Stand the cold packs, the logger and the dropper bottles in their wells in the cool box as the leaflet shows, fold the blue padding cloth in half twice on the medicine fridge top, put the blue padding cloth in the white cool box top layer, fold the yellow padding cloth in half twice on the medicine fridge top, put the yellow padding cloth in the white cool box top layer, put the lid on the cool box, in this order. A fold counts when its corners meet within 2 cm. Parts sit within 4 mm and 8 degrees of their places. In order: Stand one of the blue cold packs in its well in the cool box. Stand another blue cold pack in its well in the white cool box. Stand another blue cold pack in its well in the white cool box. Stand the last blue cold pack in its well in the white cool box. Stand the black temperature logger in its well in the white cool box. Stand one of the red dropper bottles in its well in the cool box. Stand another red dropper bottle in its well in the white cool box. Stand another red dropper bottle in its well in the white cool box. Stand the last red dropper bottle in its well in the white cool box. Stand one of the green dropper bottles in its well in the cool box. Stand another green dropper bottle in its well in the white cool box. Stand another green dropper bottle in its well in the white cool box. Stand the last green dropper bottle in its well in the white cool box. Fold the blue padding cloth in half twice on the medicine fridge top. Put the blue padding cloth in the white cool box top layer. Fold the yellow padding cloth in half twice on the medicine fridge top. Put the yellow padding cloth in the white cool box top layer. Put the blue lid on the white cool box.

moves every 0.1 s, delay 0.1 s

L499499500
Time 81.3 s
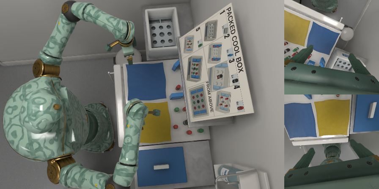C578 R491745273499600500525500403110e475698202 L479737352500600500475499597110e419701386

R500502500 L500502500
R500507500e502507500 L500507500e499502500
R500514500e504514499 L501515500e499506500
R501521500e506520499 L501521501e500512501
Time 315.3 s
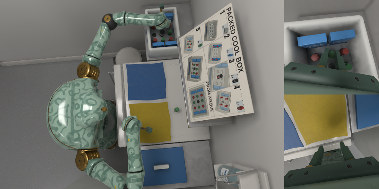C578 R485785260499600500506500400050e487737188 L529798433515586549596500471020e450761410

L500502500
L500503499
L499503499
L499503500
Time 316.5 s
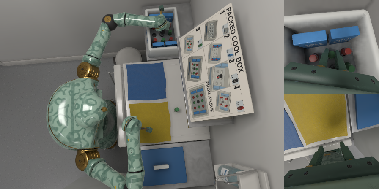C578 R485785260499600500506500400050e487737188 L530803433515586549596500471020e450763411

L500503500
L499503500
L499503500
hold
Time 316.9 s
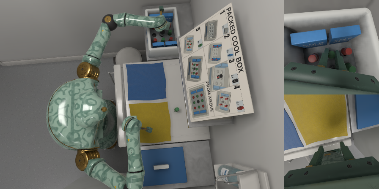C578 R485785260499600500506500400050e487737188 L530804433515586549596500471020e450764411

L499499500
hold
hold
hold
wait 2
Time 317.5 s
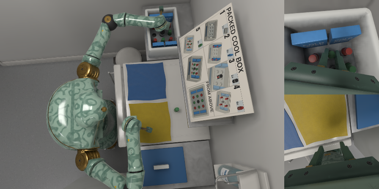C578 R485785260499600500506500400050e487737188 L529804433515586549596500471020e450764411

L500499500500500500510
L500499499500500500508
hold
L499500500
hold
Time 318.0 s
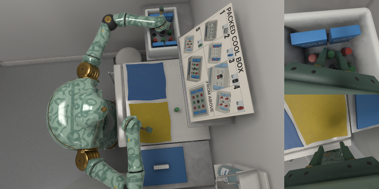C578 R485785260499600500506500400050e487737188 L530804433515586549596500471030e450764411

hold
hold
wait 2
L499488500
L499477499
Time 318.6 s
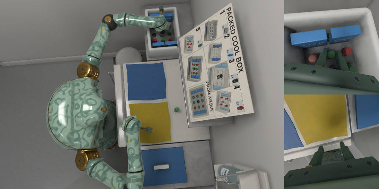C578 R485785260499600500506500400050e487737188 L530804433515586549596500471028e450764411

L499464497500503500500
L498458495500506500500
L498454491499509500500
L497457487499510500500
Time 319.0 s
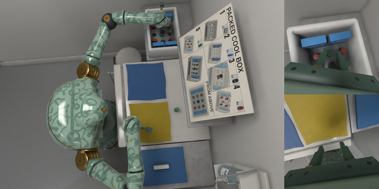C578 R485785260499600500506500400050e487737188 L529791432517586548594500467028e450759410

L494469478499513501500
L492483468498515502500
L491493462497516502500
L491498458497517502503
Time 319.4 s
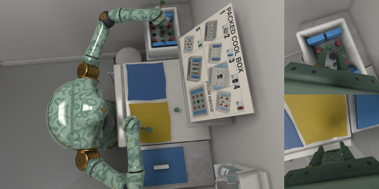C578 R485785260499600500506500400050e487737188 L528778423524587543587500450028e447754410

L490500456497518503500
L490500456497517503505
L490500456497517503500
L491501456497517503504
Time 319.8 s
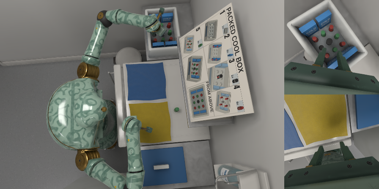C578 R485785260499600500506500400050e487737188 L524777405531589533572501430034e445754411

L493504455497517503500
L494506453498516503503
L495508452498515503500e510494494
L496510452498514503503
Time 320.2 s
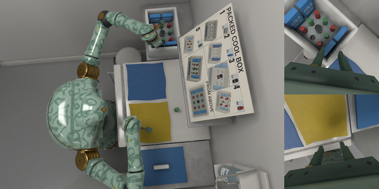C578 R485785260499600500506500400050e487737188 L522778386534591522553501415041e446754410

L496511453498514503500
L497511452498515503500
L497510452498515503500
L496510452498514503500
